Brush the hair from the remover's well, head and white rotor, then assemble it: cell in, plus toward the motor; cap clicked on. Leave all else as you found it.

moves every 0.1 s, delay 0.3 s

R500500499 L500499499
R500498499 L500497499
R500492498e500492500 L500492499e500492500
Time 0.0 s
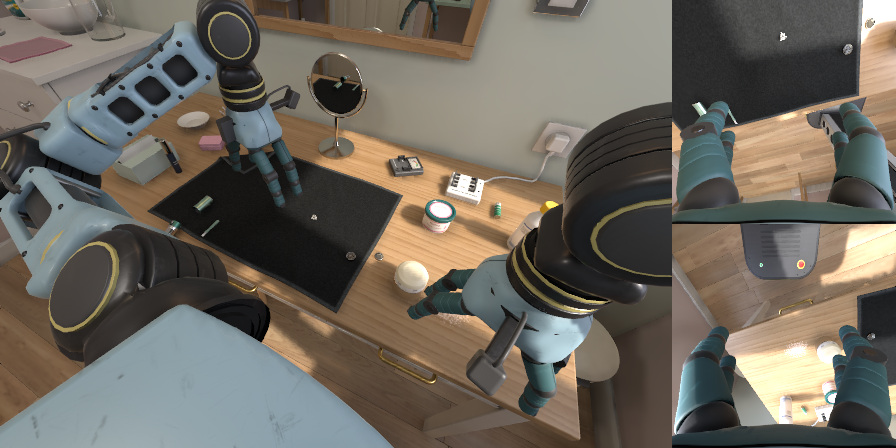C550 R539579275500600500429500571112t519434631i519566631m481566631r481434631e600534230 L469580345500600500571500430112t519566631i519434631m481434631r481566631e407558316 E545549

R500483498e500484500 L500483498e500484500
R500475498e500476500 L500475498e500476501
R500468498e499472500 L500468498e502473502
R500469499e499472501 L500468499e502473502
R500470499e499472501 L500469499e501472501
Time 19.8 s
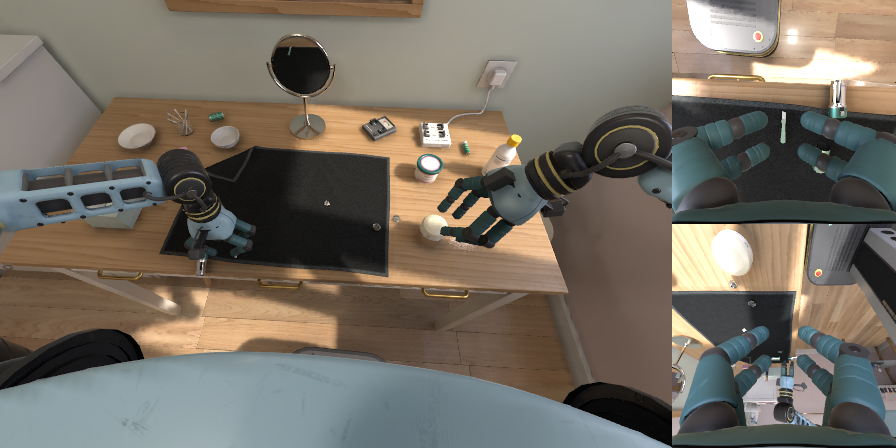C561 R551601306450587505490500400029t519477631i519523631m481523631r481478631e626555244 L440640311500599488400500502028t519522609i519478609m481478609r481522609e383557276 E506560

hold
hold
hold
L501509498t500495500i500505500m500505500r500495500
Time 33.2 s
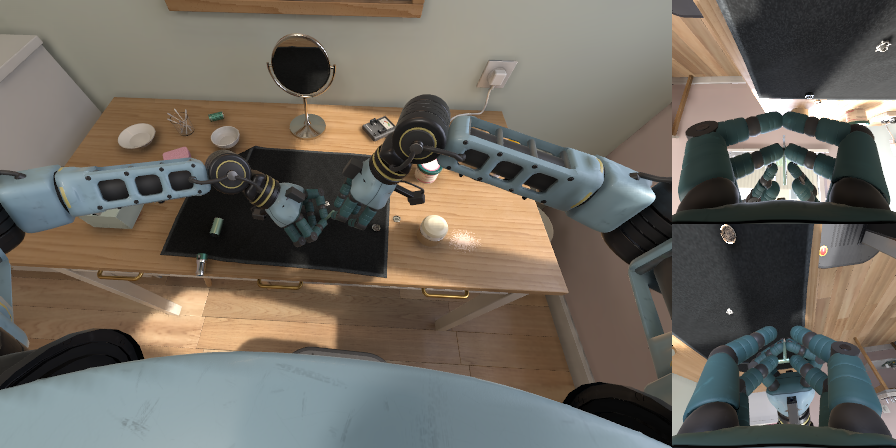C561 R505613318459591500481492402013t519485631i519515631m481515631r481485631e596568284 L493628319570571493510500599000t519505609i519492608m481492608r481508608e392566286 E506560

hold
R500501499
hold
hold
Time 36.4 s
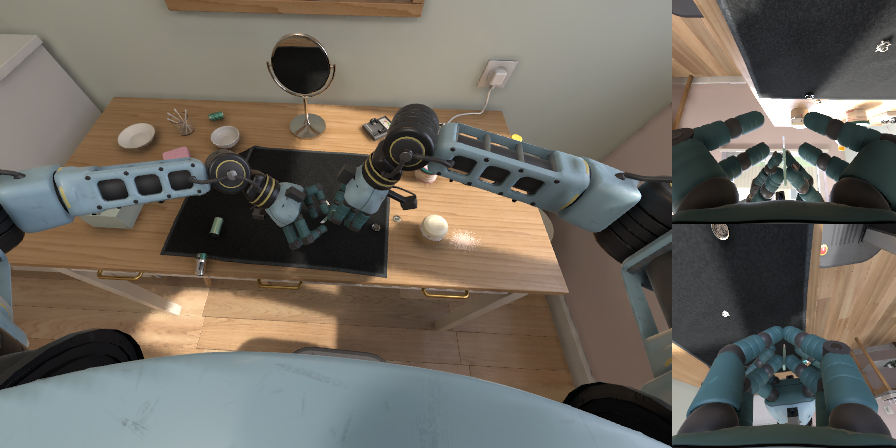C561 R503616318459591500481491402000t519493631i519506630m481508631r481492631e594569285 L493627319570571493510500599032t519524609i519476609m481477609r481523609e392566286 E506560

hold
L499498499t500499500i500501500
L497496499
L492490500
L486484500
L485483500
L489489500
hold
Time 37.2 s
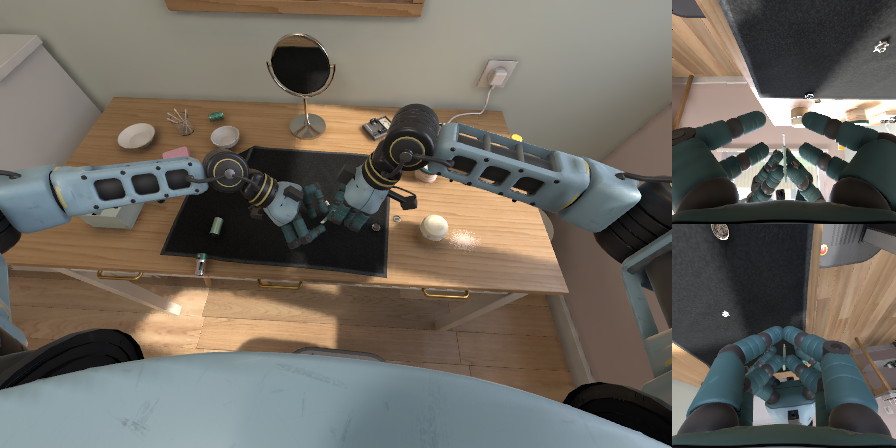C561 R503616318459591500481491402000t519493631i519506630m481508631r481492631e594569285 L492626319570571493510500599030t519523609i519477609m481477609r481523609e390564284 E506560

hold
hold
hold
hold
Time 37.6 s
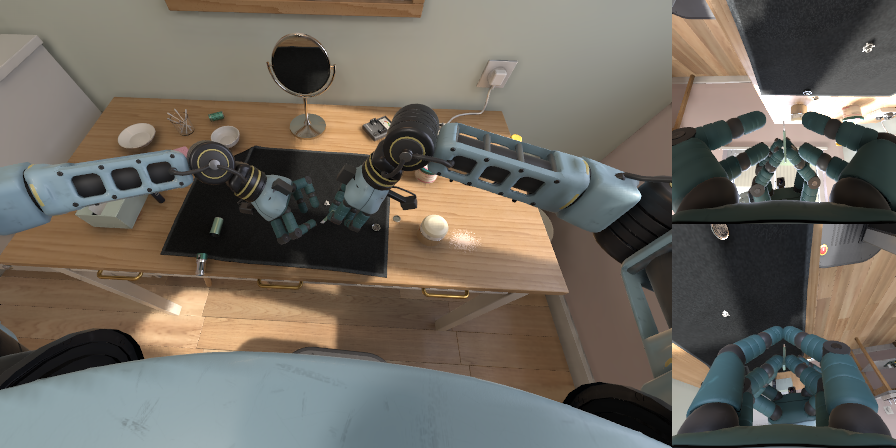C561 R503616318459591500481491402000t519493631i519506630m481508631r481492631e594569285 L488622320570571493510500599030t519523609i519477609m481477609r481523609e389563282 E506560

Lt500505507i500495507m500495507r500505507
Lt500517517i500482517m500481517r500518517
Lt500531521i500467521m500467521r500533521
Lt500534514i500467515m500467515r500533515
Li500474506m500473506r500527506
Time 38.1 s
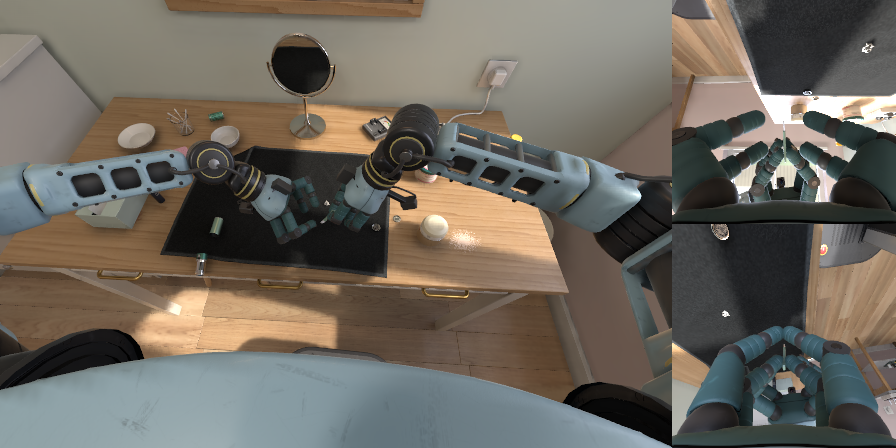C561 R503616318459591500481491402000t519493631i519506630m481508631r481492631e594569285 L488622320570571493510500599043t519530618i519471617m481471617r481529617e389563282 E506560

Lt500512500
hold
hold
R514500500501499501500 L504500500500500503500t500495500i500506500m500506500r500494500
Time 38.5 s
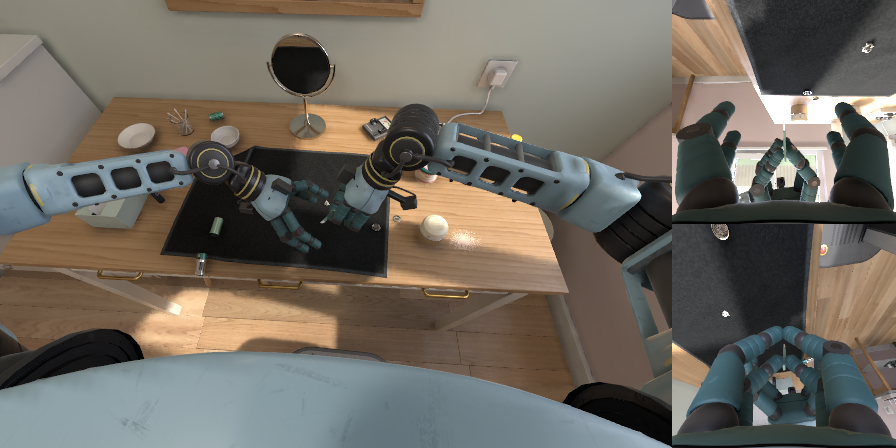C561 R503616318459591500481491402000t519493631i519506630m481508631r481492631e594569285 L488622320570571493510500599111t519564631i519436631m481436631r481564632e389563282 E506560

R529500501502499502500 L508501501501500505500t500488500i500512500m500512500r500488500
R551500503503498503500 L511502502501500507500t500489500i500512500m500511500
R567500505504497504500 L513502503501500508500t500489499i500511499m500510499r500490499
R578501505504496504500 L513502503501500509500t500489500i500511500m500510500r500490500
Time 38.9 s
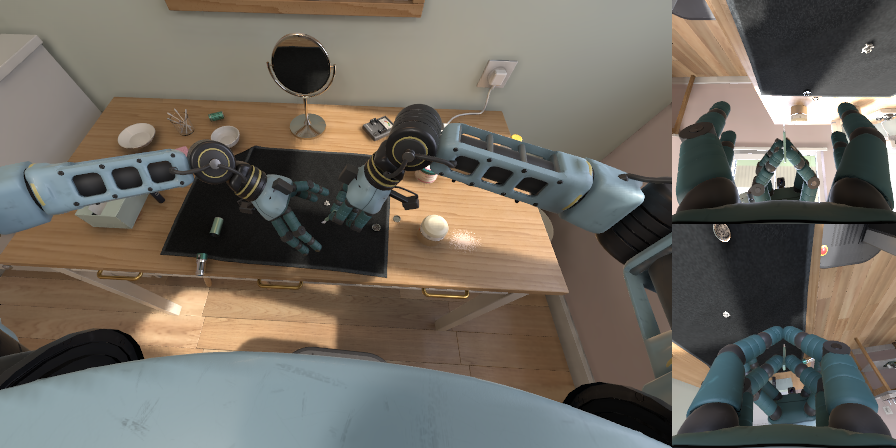C561 R505616318459591500481492402000t519493631i519506630m481508631r481492631e595569285 L489622320569572493510500599108t519562631i519438631m481437632r481563632e389563283 E506560

R581501506504496505500 L514502504501500510500t500489500i500511500m500511500r500489500
R581501505504496505500 L516503504502500512500t500488500i500512500m500512500r500489500
R579501506504496504500 L519504506502500513500t500488500i500511500m500511500r500489500
R568501505504497503500 L521505506502500515500t500488500i500512500m500511500r500489500
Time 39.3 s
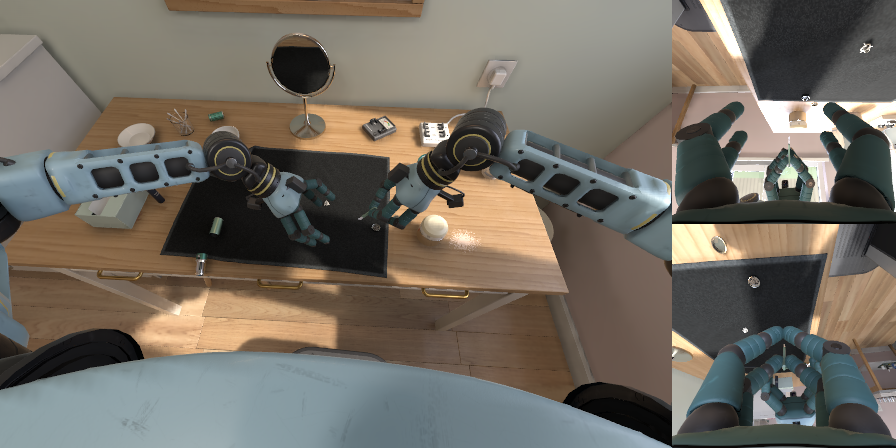C561 R530616321453588503485496401000t519493631i519506630m481508631r481492631e613567268 L493624321561579493511500599075t519545631i519454631m481452631r481548631e394562289 E506560

R553501504503497502500 L522505507502499516500t500488500i500512500m500511500r500489500
R532501502 L522505507502499516500t500495500i500511500m500512500r500488500
R515500500 L522505507502500516500t500495500i500505500m500506500r500493500
R504500499500500500500 L521505506502500516500i500505500m500506500r500494500
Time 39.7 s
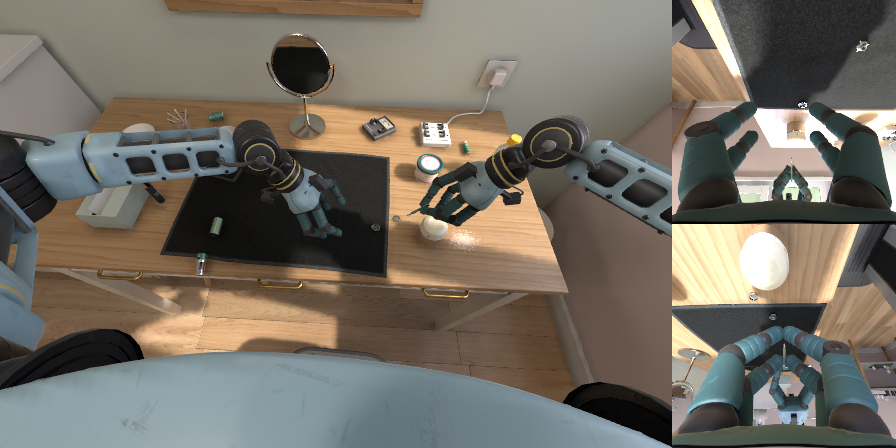C561 R553617323449586505489499401000t519493631i519506630m481508631r481492631e621563255 L499626324547588495511500599047t519530631i519467631m481465631r481535632e404561298 E506560

L521505506502500516500t500497499i500504499m500504499r500496499
L522505506503500515500t500494499i500510498m500509498r500491498e549492517
R499499499 L522506506502500515500t500499500i500501500m500502500r500498500
L521506506502500515500t500501500
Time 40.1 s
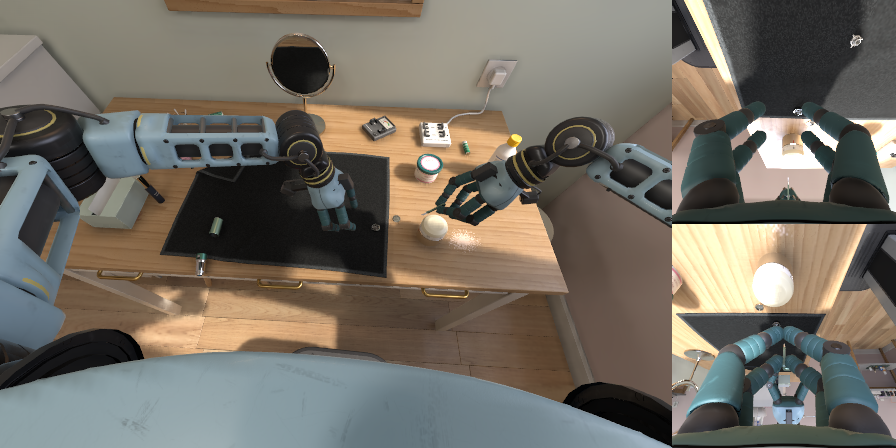C561 R557617323449586505490500400000t519493631i519506630m481508631r481492631e622563253 L506628326530595496510501599035t519525631i519474631m481473631r481527631e418559305 E506560

L520506505502500514500
L518507505502500513500
L518507505502500513500
L517508505502500512500
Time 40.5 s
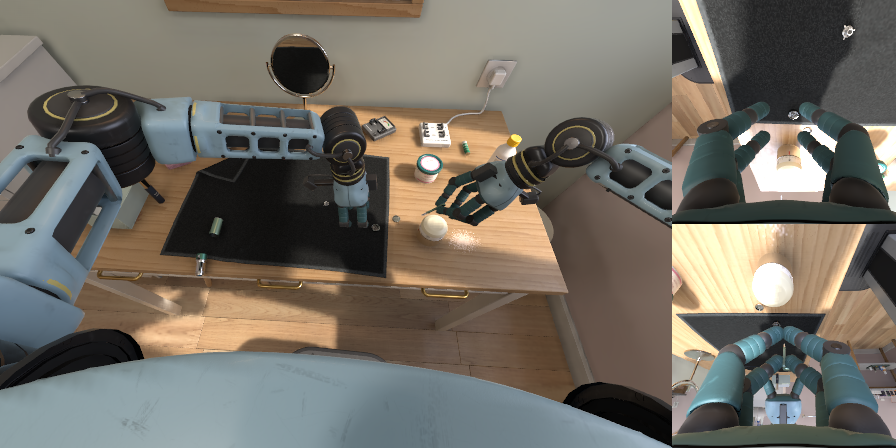C561 R557617323449586505490500401000t519493631i519506630m481508631r481492631e622563253 L512630329515599498510501599031t519524631i519476631m481476631r481524631e430557308 E506560

L516508505502500512500
L512508503502500509500
L507507501
L502506500501500502500
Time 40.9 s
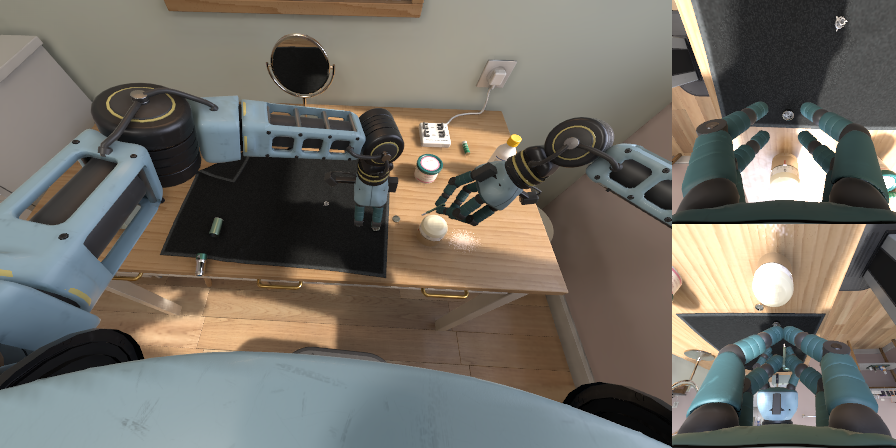C561 R557617323449586505490500401000t519493631i519506630m481508631r481492631e622563253 L519633331498600499510501599033t519525631i519476631m481475631r481525631e449558309 E506560

R498499499 L499506500
L499506499
L500506499
L500504499
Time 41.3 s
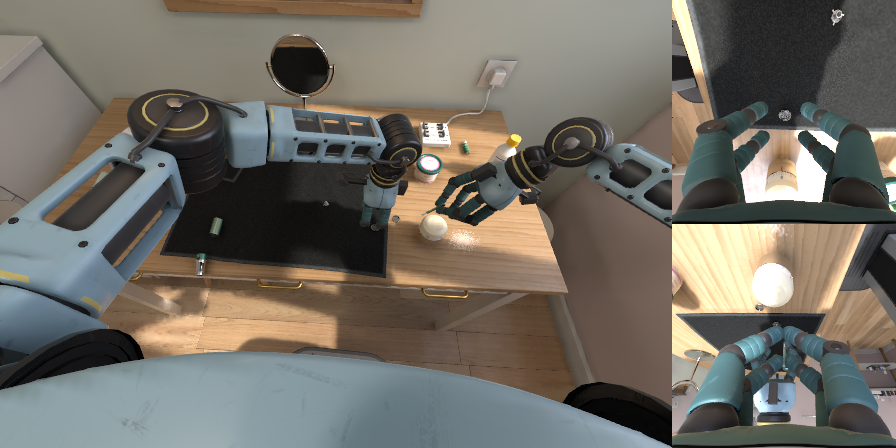C561 R557617323449586505490500401000t519493631i519506630m481508631r481492631e621563253 L520636332493600500510500599033t519525631i519476631m481475631r481525631e454559308 E506560

hold
hold
hold
hold
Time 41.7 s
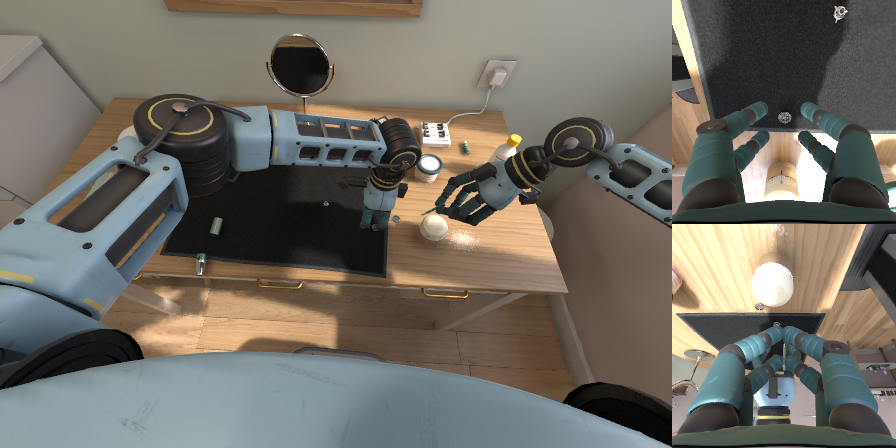C561 R557617323449586505490500401000t519493631i519506630m481508631r481492631e622563253 L521638332493600501510500599033t519525631i519476631m481475631r481525631e455560308 E506560

hold
L498500499
R498499499
hold
hold
L499499499
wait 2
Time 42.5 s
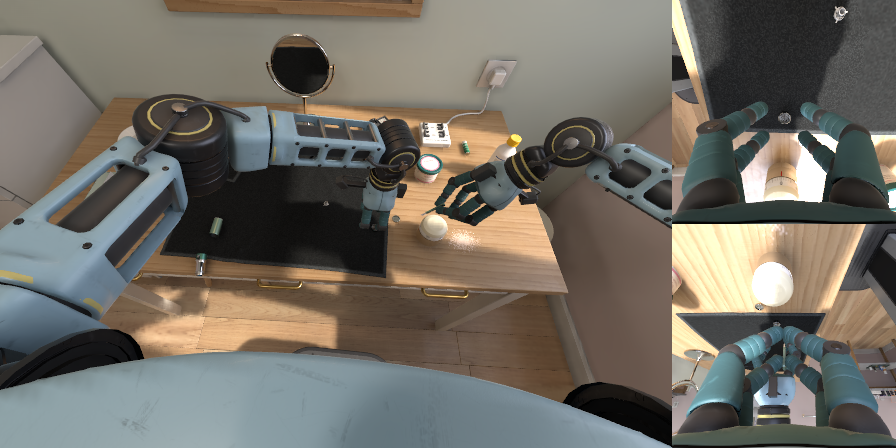C561 R557617323449586505490500401000t519493631i519506630m481508631r481492631e622563253 L520638332493600501510500599033t519525631i519476631m481475631r481525631e455560308 E506560

L499509499t500499500i500503499m500503499r500497499
L498518500t500496499i500508498m500508498r500491498
L498526500t500499500i500502499m500502499r500497499
L498527500t500497500i500506499m500506499r500494499
L498522500t500500501i500500501m500500501r500500501
L499515499t500497499i500505499m500506499r500495499
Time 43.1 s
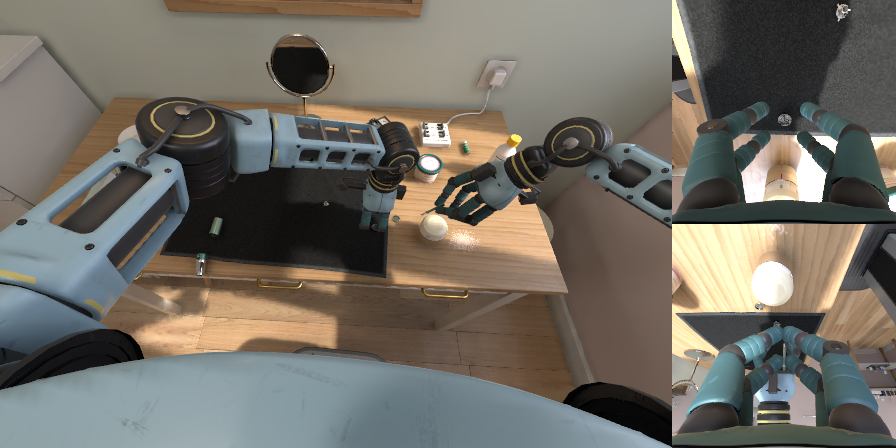C561 R557617323449586505490500401000t519493631i519506630m481508631r481492631e622563253 L521640332493600501510500599029t519524630i519478630m481478631r481522631e455561307 E506560

Lt500500501i500497501m500497501r500504501
Li500496501
Lt500501501
hold
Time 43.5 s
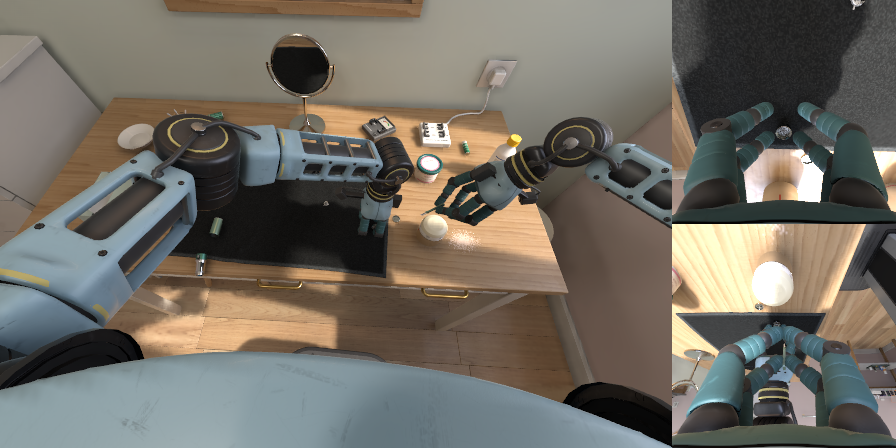C561 R557617323449586505490500401000t519493631i519506630m481508631r481492631e622563253 L520648332493600500510500599024t519522631i519482630m481482630r481518630e457565306 E506560

hold
L499500499
L499502499
L499504499
L499505499
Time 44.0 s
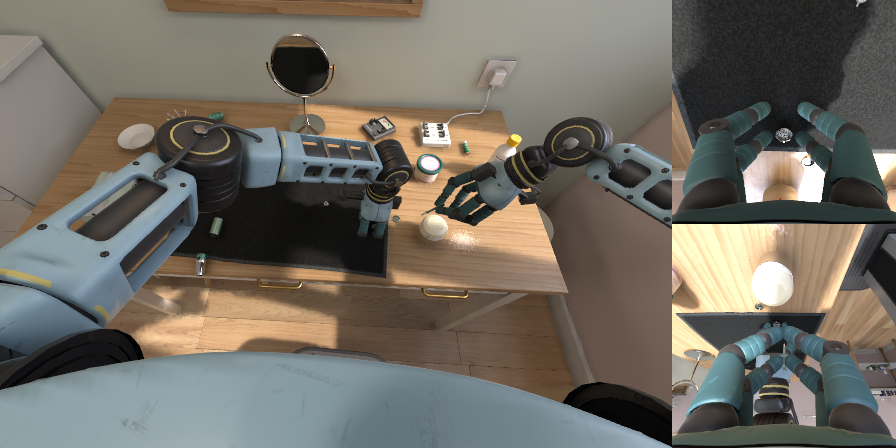C561 R557617323449586505490500401000t519493631i519506630m481508631r481492631e622563253 L520649332493600501510500599028t519522631i519478631m481479631r481522631e457566306 E506560

L499505499
L499505499
L499499499
Lm500499500
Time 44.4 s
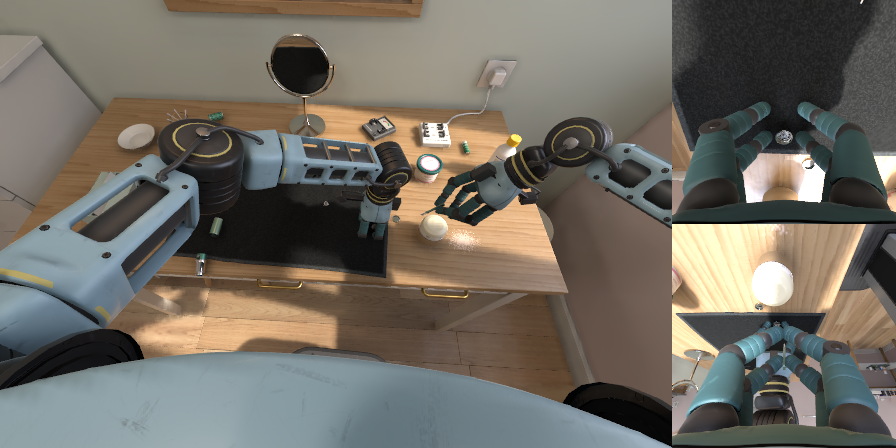C561 R557617323449586505490500401000t519493631i519506630m481508631r481492631e622563253 L520650332493600501510500599028t519522631i519478631m481479631r481522631e458567306 E506560

hold
hold
hold
hold
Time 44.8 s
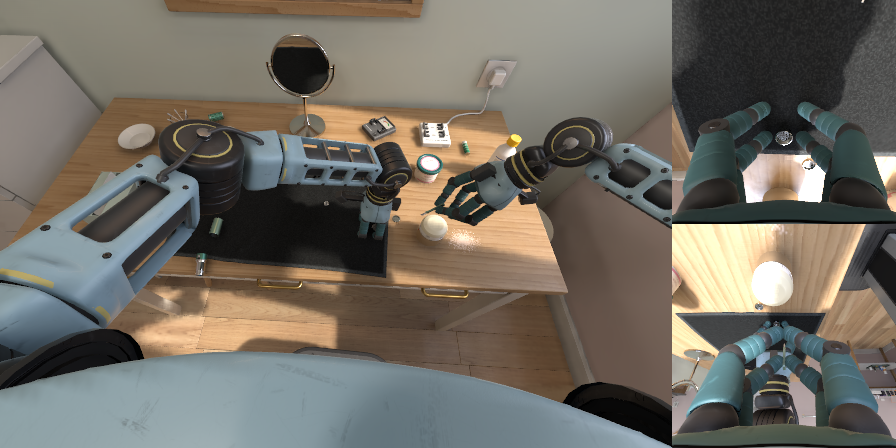C561 R557617323449586505490500401000t519493631i519506630m481508631r481492631e622563254 L520650332493600501510500599028t519522631i519478631m481478631r481522631e458567306 E506560

hold
L499499499500499501500
Lm500499501
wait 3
Lt500494500i500505500m500505500r500495500
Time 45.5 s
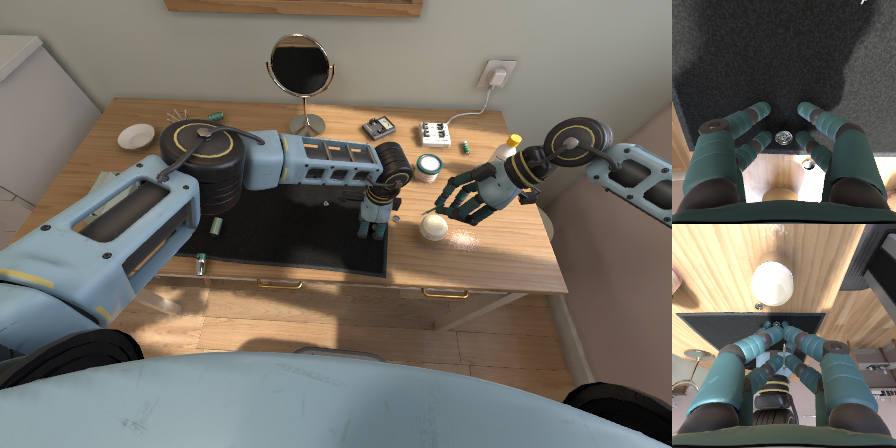C561 R557617323449586505490500401000t519493631i519506630m481508631r481492631e622563253 L520650332492600501510500600028t519522631i519478631m481478631r481522631e458567305 E506560

Lm500506500
Lt500494500i500505500m500506500r500495500
Lt500494500i500505500m500506500r500495500
Lt500494500i500505500m500506500r500495500
Lt500494500i500505500m500502499r500499500
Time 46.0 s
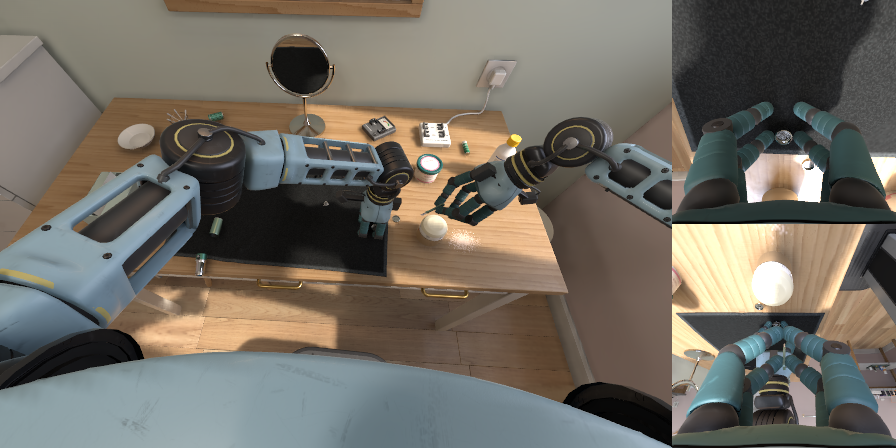C561 R557617323449586505490500401000t519493631i519506630m481508631r481492631e622563253 L520650332492600500509500600018t519516631i519482631m481482632r481518631e458567305 E506560

Lt500494500i500505500m500501499
Lt500494500i500505500
Lt500494499i500505500
Lt500494499i500505500
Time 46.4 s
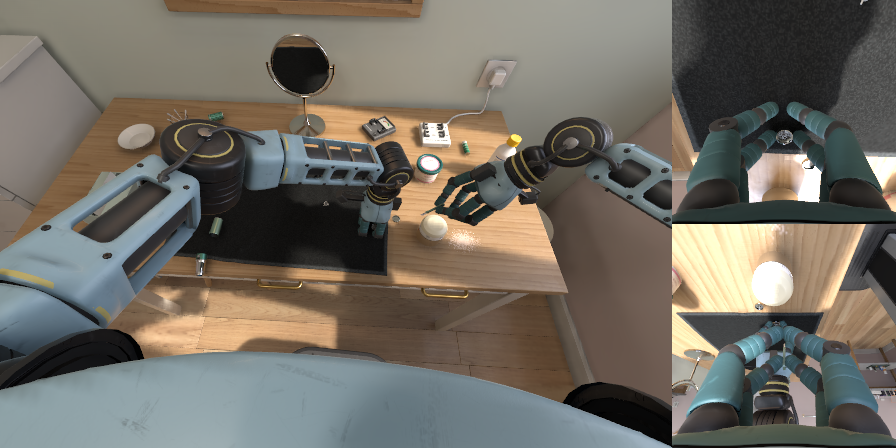C561 R557617323449586505490500401000t519493631i519506630m481508631r481492631e622563253 L520650332492600500509500600006t519510631i519487631m481483632r481518632e458567305 E506560

Lt500495500i500505500
Li500506500
Li500507499
Li500509498
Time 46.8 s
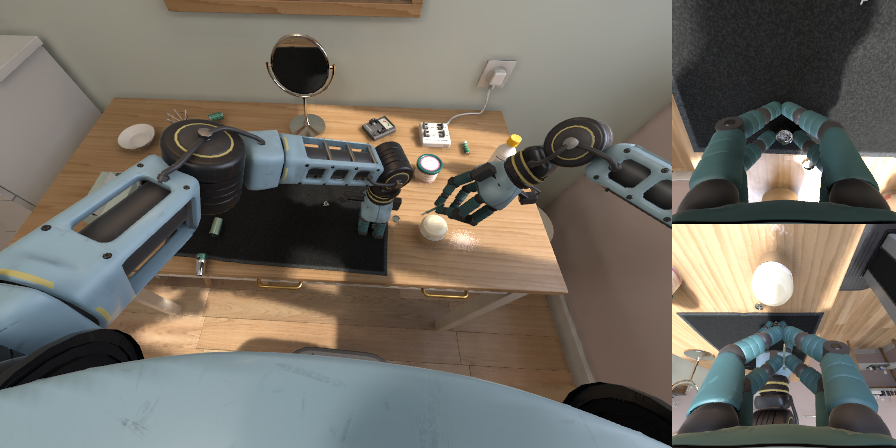C561 R557617323449586505490500401000t519493631i519506630m481508631r481492631e622563253 L520650332492600501509500600000t519504632i519491632m481483632r481518632e458567305 E506560

Lt500493497i500509496m500506498r500494498
Lt500492496i500511495m500509497r500491497
hold
hold
hold
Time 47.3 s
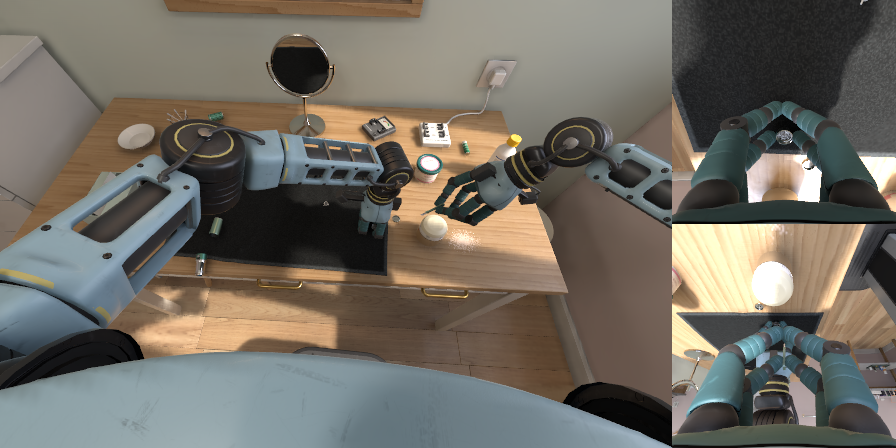C561 R557617323449586505490500401000t519493631i519506630m481508631r481492631e622563253 L520650332492600501509500600000t519504633i519492633m481484631r481517631e458567305 E506560

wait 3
L499498499
L498495499
L493486499
R497500499 L486479498
R487503499 L471479496
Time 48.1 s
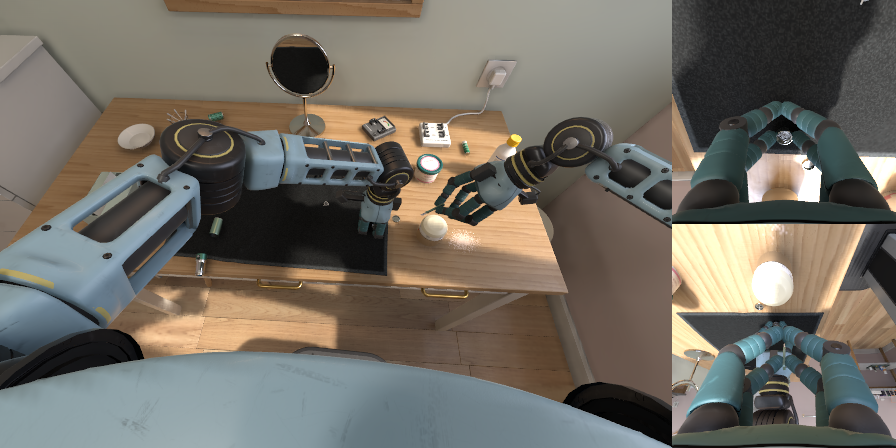C561 R557617323449586505490500401000t519493631i519506630m481508631r481492631e622563253 L520650332492600501509500600000t519503632i519492633m481484631r481517631e458566305 E506560

R473507500 L458484494
R453512501 L447491492
R438516502 L442496492
R428519502 L441500492
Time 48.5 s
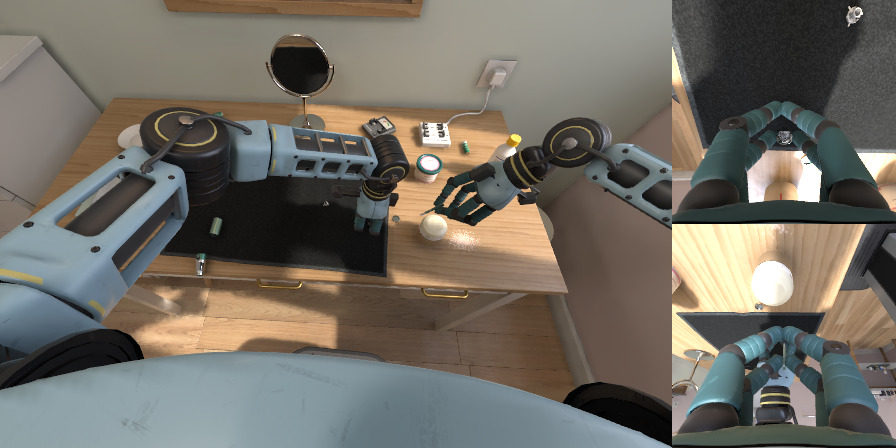C561 R556617323449586505490500401000t519493631i519506630m481508631r481492631e621563254 L516645331492600501509500600000t519503632i519492633m481484631r481517631e452563307 E506560

R425520502 L445504492t500494497i500509496m500506498r500494498
R426522502 L457510493i500508496
R429523502 L470515495
R442524501 L483516497t500495497
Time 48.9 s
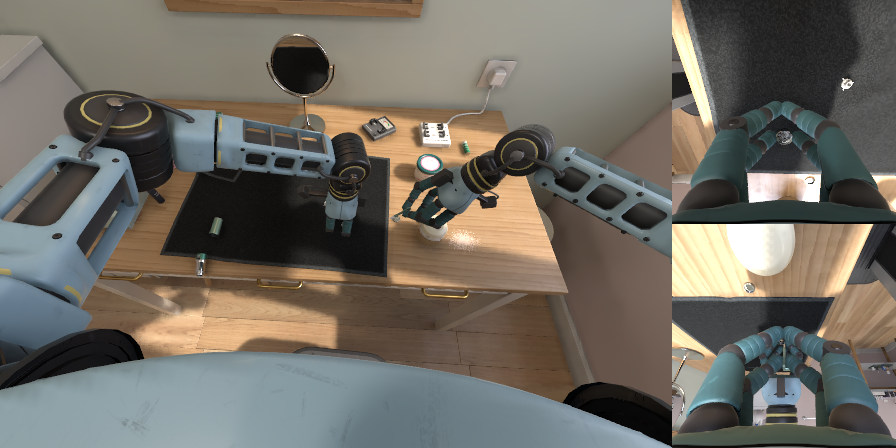C561 R538623324449586504490499400000t519493631i519506630m481508631r481492631e615569263 L499643329493600501509499600000t519503632i519492633m481484631r481517631e434559309 E506560

R457524501 L491514498i500508496
R469525501 L496510498
R476524501 L498506499i500507496
R481521501 Lt500496498
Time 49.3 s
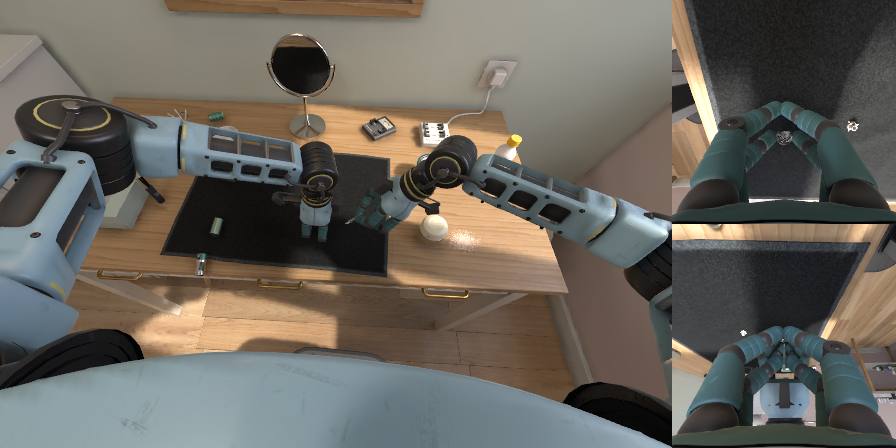C561 R515630325449586504490499400000t519493631i519506630m481508631r481492631e603576275 L487647328493600501509500600000t519503632i519491633m481484631r481517631e425560307 E506560

R486517500 L500501499i500507497
R491510500
R496505499 L500500499t500495497i500509496m500508497r500492497
Lt500494497
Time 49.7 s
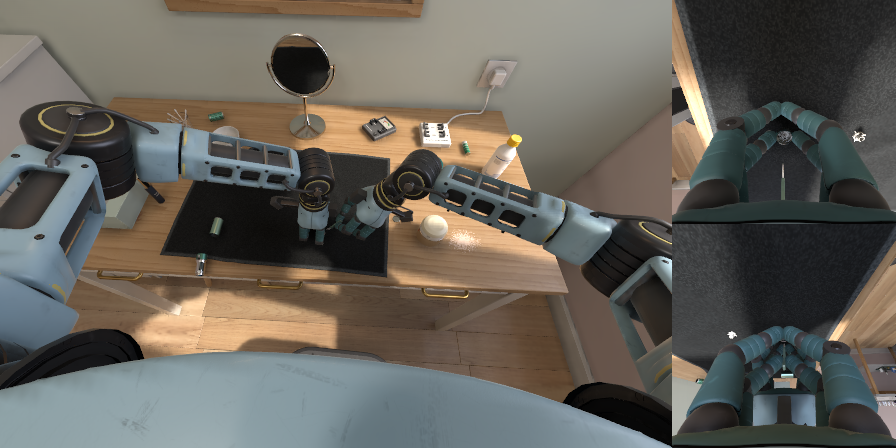C561 R505638326449586504490499400000t519493631i519506630m481508631r481492631e595581278 L486650327492600500509500600000t519503631i519491632m481484631r481517631e425561306 E506560

Li500510496
Lt500494498r500492498
hold
Lt500493498
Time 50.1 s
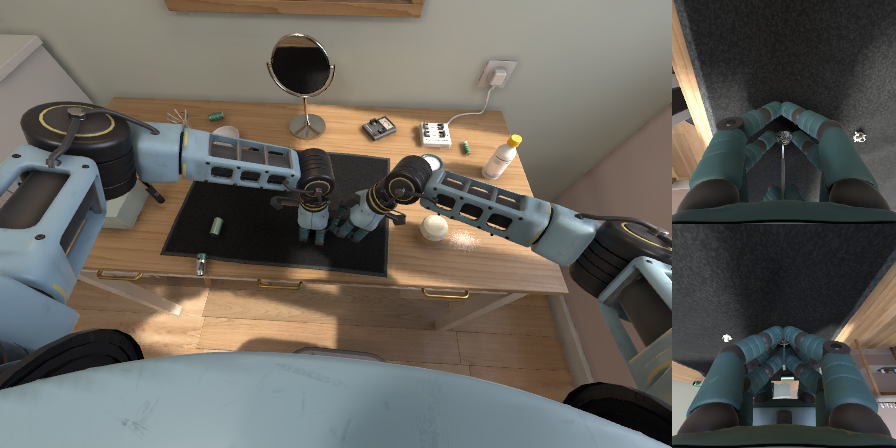C561 R503641326449586505490500401000t519493631i519506630m481508631r481492631e593582279 L486650327492600501509500600000t519503631i519491632m481485631r481517631e425561306 E506560

hold
R501499500 L501500499t500493497i500511496
hold
hold
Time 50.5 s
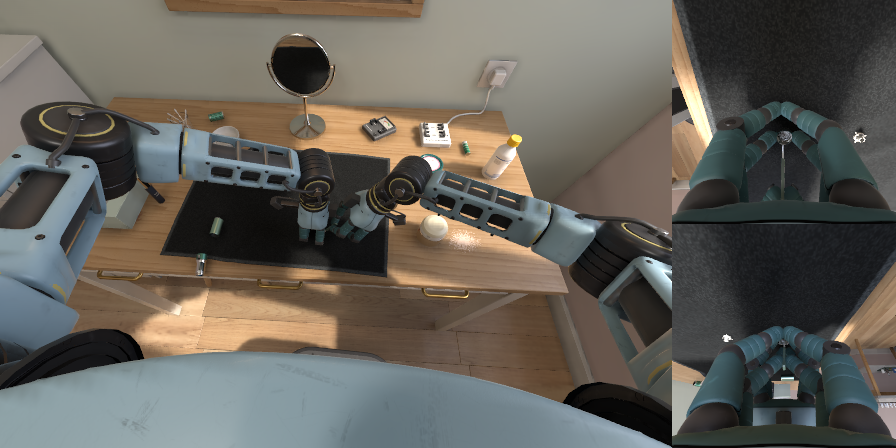C561 R503641326449586505490500401000t519493631i519506630m481508631r481492631e593583279 L486650327492600500509500600000t519503632i519491632m481485631r481517631e425561306 E506560

hold
R498503497500500499500
R496506496500500498500e495499504 L500500499
R496509496
R497509497
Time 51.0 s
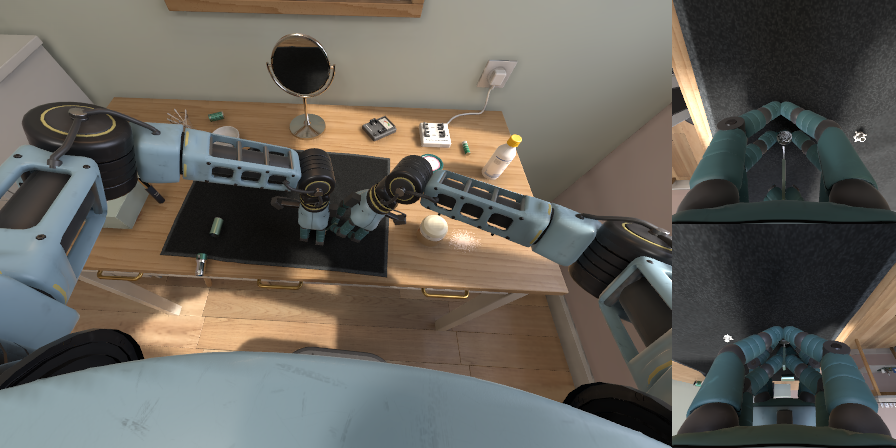C561 R503641326449586505490500401000t519493631i519506630m481508631r481492631e593582279 L486650327492600500509500600000t519502632i519491632m481485631r481517631e425561307 E506560

R501509497 L500500499
R503507498
R501504499
R497501499
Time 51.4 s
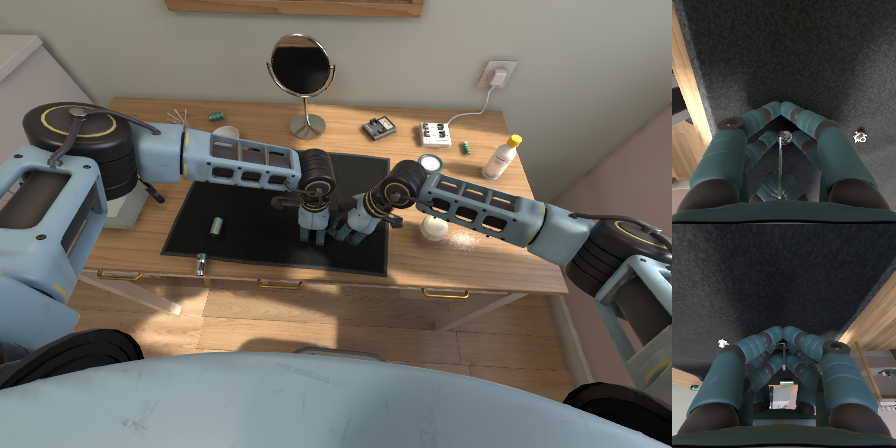C561 R502644325450587505490500401000t519493631i519506630m481508631r481492631e592583280 L486650327492600500509500600000t519502632i519491632m481485631r481517631e425561307 E506560

R494500499
R494500499
R498500499
R502500499
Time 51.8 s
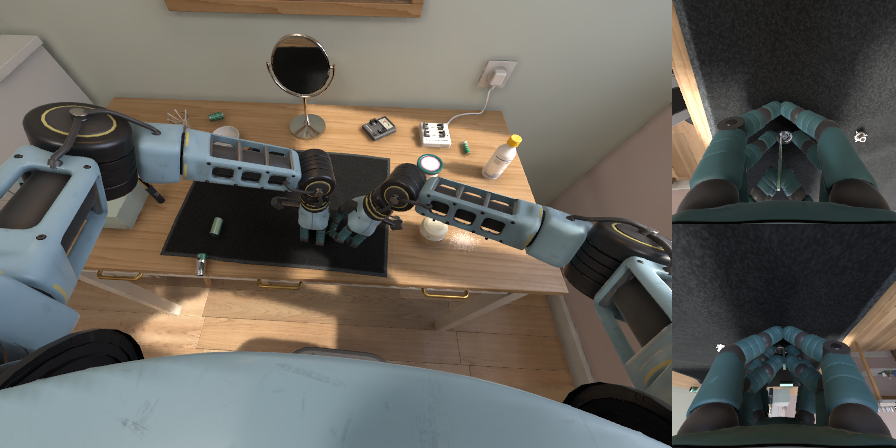C561 R502646325450587505490500401000t519493631i519506630m481508631r481492631e591583280 L486650327492600501509500600000t519502632i519491632m481485631r481517631e425561307 E506560

R505500499
R505499499
R502499499
R498499499
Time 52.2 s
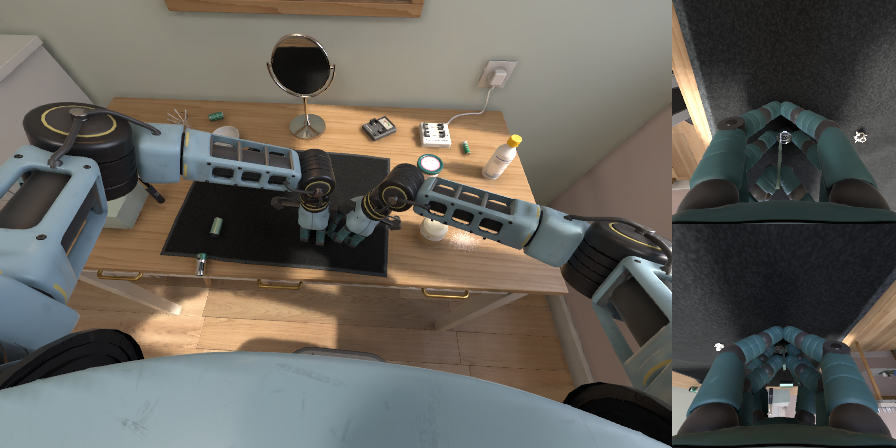C561 R502646325450587505490500401000t519493631i519506630m481508631r481492631e592583279 L486650327492600501509500600000t519502632i519491632m481485631r481517631e425561307 E506560

R495500500
R494500500
R497500499
R502499499
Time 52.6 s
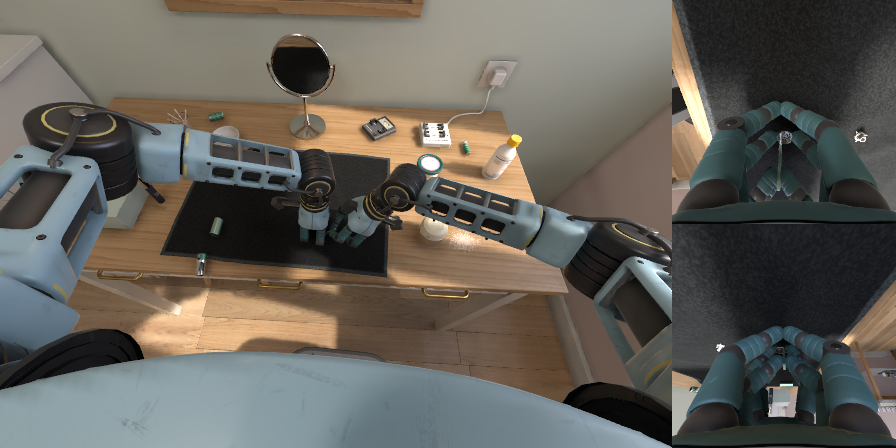C561 R502646325450587505490500401000t519493631i519506630m481508631r481492631e591583279 L486650327492600501509500600000t519502632i519491632m481485631r481517631e425561307 E506560

R505500498
R506500498
R502500499
R498499499
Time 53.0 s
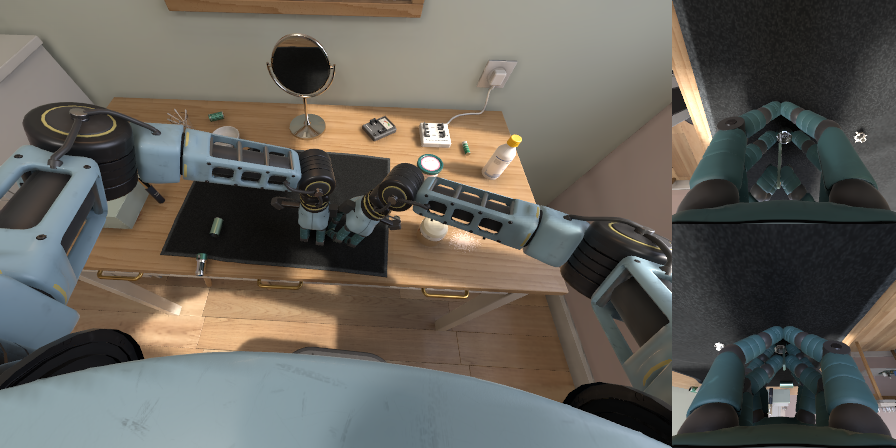C561 R502646325450587505490500401000t519493631i519506630m481508631r481492631e591583280 L486650327492600501509500600000t519502632i519491632m481485631r481517631e425561307 E506560

R494499500
R494499500
R498500500
R502500499
